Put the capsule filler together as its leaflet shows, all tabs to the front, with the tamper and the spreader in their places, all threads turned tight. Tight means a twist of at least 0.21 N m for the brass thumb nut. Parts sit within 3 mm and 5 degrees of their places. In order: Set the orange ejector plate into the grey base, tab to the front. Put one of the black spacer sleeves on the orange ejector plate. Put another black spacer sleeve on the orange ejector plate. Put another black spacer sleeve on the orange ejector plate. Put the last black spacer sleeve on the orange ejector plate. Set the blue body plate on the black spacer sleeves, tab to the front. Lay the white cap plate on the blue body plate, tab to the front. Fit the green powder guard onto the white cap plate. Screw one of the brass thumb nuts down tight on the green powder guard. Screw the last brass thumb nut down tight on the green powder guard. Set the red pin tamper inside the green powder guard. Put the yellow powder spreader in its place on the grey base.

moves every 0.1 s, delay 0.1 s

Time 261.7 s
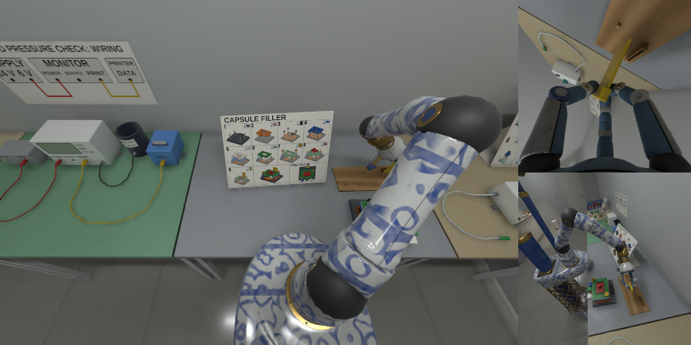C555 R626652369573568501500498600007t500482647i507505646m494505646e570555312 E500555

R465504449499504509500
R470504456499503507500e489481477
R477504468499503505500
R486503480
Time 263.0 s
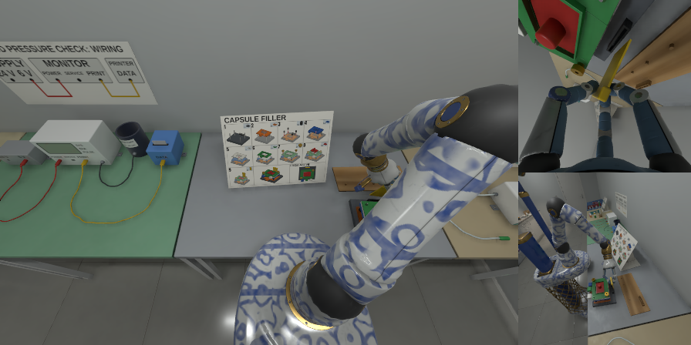C555 R610654346564576496506500600007t500482647i507504646m494504646e563543299 E500555

R503506496
R501505499499501498500
R500503499
hold
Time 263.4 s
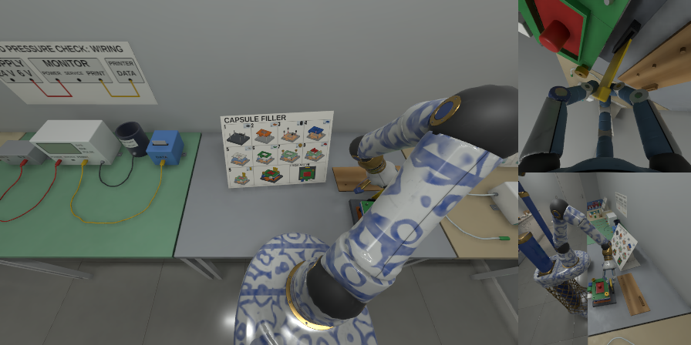C555 R611656345568573491509504600007t500482647i507504646m494504646e564545302 E500555

R500500500i492490494m507490494
hold
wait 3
R501502500
R502504500
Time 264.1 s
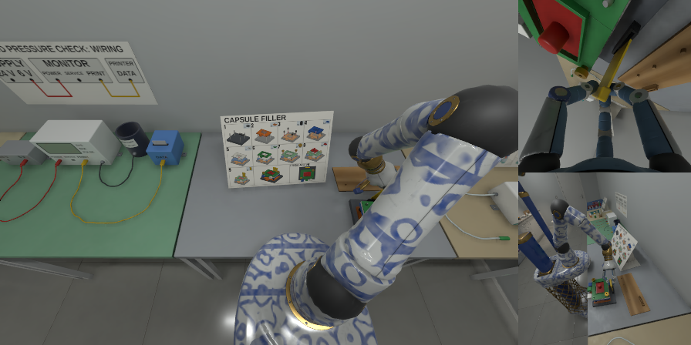C555 R611657345568573491509504600007t500482647i507504646m494504646e564545303 E500555

R501506500t500514493i493490494m506490494
R500506500
R502505500
R505503500
